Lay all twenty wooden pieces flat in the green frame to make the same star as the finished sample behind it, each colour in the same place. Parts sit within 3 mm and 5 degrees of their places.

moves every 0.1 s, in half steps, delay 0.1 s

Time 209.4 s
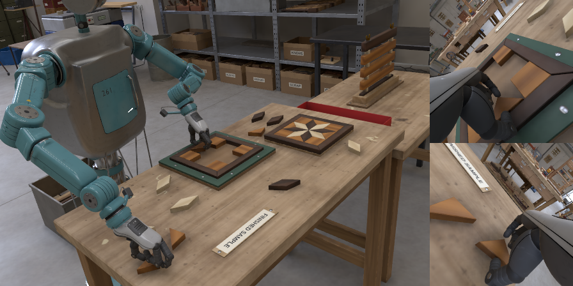C527 R443676436500600500586500450030t516516607i516578608m506544574e368592479 L469671581500600500431500573020t517478606i517429608m506456566e461628673

Rt501507499i501492500 Lt500499500i500501500
Rt501508500i500494500 Lt500501500i500499500
Rt500503499i500497499m500500499 L501498503
Rt500498500i500499500m500500501 L507484509t500503500i500498500
Rt500498499i500497499m500500499 L514470523500502500500t499506501i499494500m500500503
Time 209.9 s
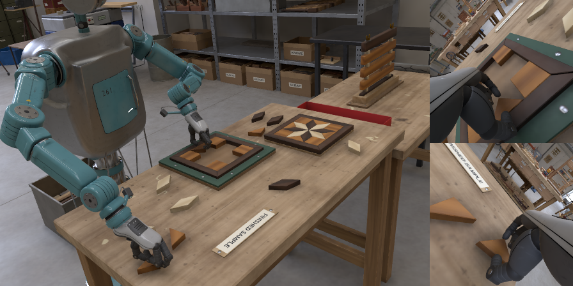C527 R443676436500600500586500450022t516522607i517573608m506544574e368592479 L469671582500600500431500573021t516479606i517428608m506456566e461628673

Rt500501499i500495499m500500498 L535466553500506500500m500500505
Rt500505499i501494498m500500497 L555474582500508500500m500500506
Rm500500497 L568486600499508502500t500501500m500500505e500434608
R500496500t501506499i501494499m500500497 L569496607499510502500e491428608
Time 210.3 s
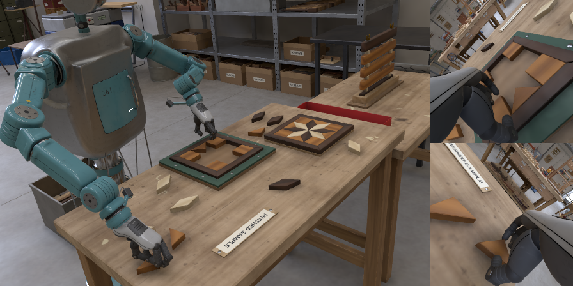C527 R443676436500600500587500450021t516521606i517570607m506544572e368592479 L477665595500600500434500575030t516484607i516423608m506456572e463617690

R500484500m500500497 L573500609500510500500e482428598
R501466503m500500497 L570500610500510500500
R505442519500494500500m500500497 L572500611500508500500
R507430542500488500500 L572500611500508500500
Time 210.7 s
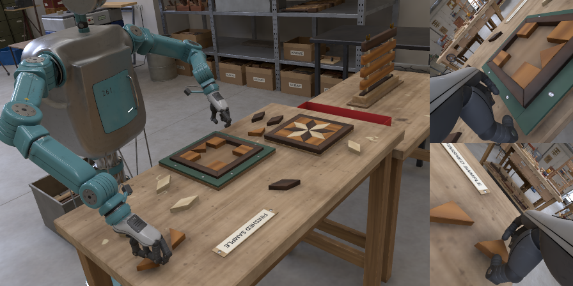C527 R443671437500600500587500450021t517522607i517570608m506544568e365587478 L492664618500600499440500580030t516484607i516422608m506456574e458603709

R514444579500478500500m500500497 L572500611500510500500
R521468610500470500500 L572500611500510500500
R525488626502466501500 L573500609501510498500
R526498629502464501500m500501498e504492500 L571500608503510499500
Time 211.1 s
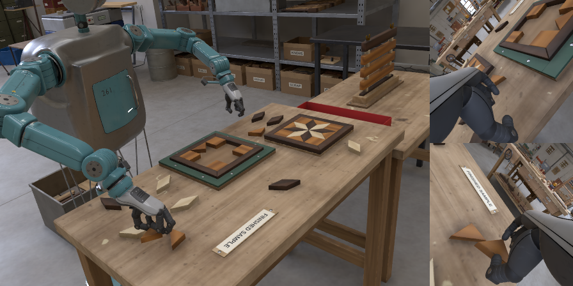C527 R446661452500600499593500463020t517522607i517570608m506544565e360582477 L506664639499600499445500583030t516484607i516422608m506456574e454595716

R524500628502464501500e513492501 L571502608502510501500
R523500630502464501500e521496502 L568502605500510500500
R525500631502464501500e526500504 L559502590500510500500
R525500631500464500500e536502506 L545506570500508500500
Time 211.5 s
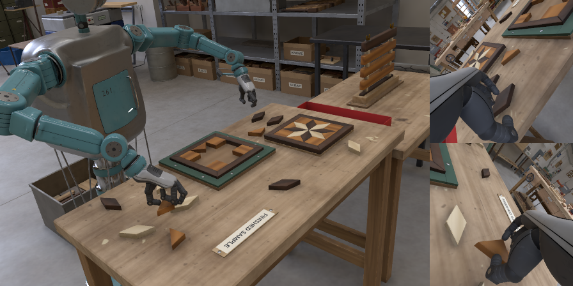C527 R451661479500600500599500489021t517522607i517570608m506545563e362581477 L521664662500600500450500587030t516484607i516422608m506456574e453593717

R526500629500466500500e546500508 L527510541
R524502628502466501500 L511512515
R524500628503464499500
R523500630503464499500
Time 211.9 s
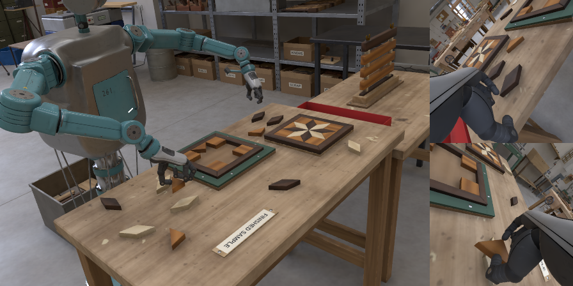C527 R456661507500600499599501514021t517522607i517570608m506545563e371581479 L527666672500600499454500589030t516484607i516422608m506456574e455596715

R523500630500464500500
R524500628500464500500 L500502500
R524500628500464500500
R524500628502466501500e583500551
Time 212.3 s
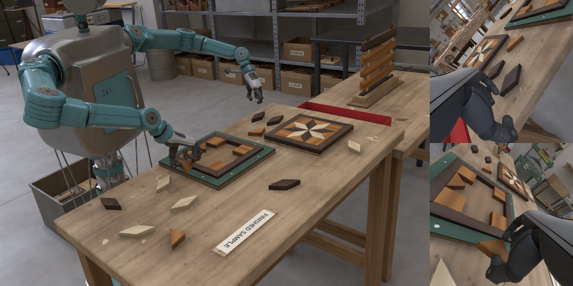C527 R461661534500600499592500540021t517522607i517570608m506545563e386583484 L527666672500600500453500589030t516484607i516422608m506456574e455596715

R524500628502466501500e586498560
R525500626500466500500
R522504612501468498500
R517506593501474498500
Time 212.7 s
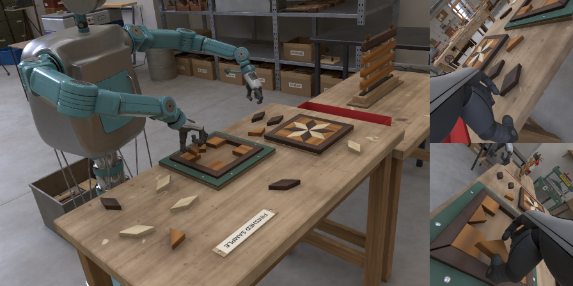C527 R466661562499600499578501562021t517522607i517570608m506545563e404583497 L527667672500600500453500589030t516484607i516422608m506456574e455596715

R510514556502484501500
R504516523
R500512504
R500504500501500498500
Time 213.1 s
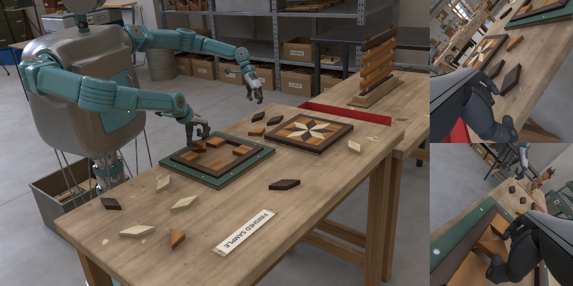C527 R468663575499600500570500572021t517522607i517570608m506545563e411585505 L527667672500600500453500589030t516484607i516422608m506456574e455596715

hold
hold
B501499500
B505492500
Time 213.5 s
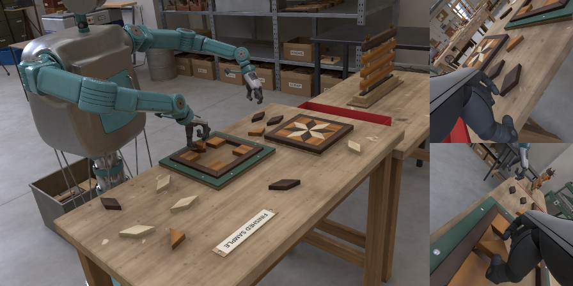C527 R468664575500600500570500572021t517522607i517570608m506545563e411586505 L527666672500600500453500589030t516484607i516422608m506456574e455596715

B512479500
B518467500
B521463500
B519467500
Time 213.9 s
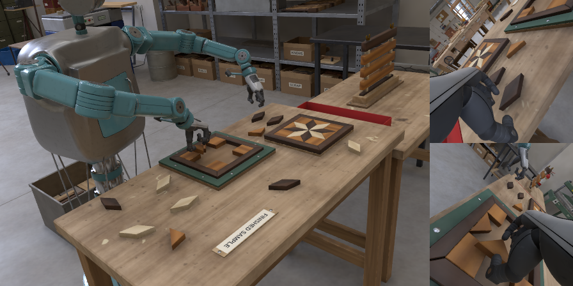C527 R469664560500600500570500572021t517522607i517570608m506545563e412586491 L528666658500600500453500589030t516484607i516422608m506456574e456596700

B512479500
hold
hold
hold
